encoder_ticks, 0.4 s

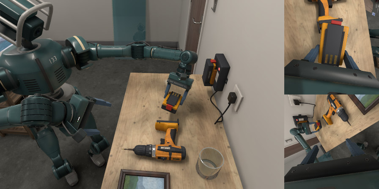R joints 101 11 -77 53 -55 78 35, 558 59 255, -7 72 -69, 16 -67 -72, 90. L joints 85 56 -68 51 104 -99 110, 544 439 101, 7 -46 -89, -93 -36 11, 73. Torso joints 325. Camera 962 -82 695, -60 47 -65, 64 77 -3
3195,2178,1176,2657,1427,2940,2445,90,3011,2686,1276,2625,3233,917,3305,73,325

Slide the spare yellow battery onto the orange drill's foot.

3147,2204,1213,2689,1415,2927,2238,90,2980,2692,1295,2715,3314,925,3358,64,326
